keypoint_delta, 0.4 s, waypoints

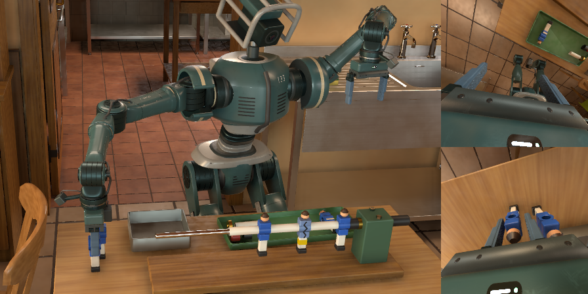R -288 909 1448, 0 100 0, -19 0 98, 42. L 476 612 1885, 0 100 0, -91 0 -41, 110. Base. Camera 984, 2 39 92, 100 -5 0

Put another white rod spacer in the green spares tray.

R517430500501501495499501507 L500500500 B500500500
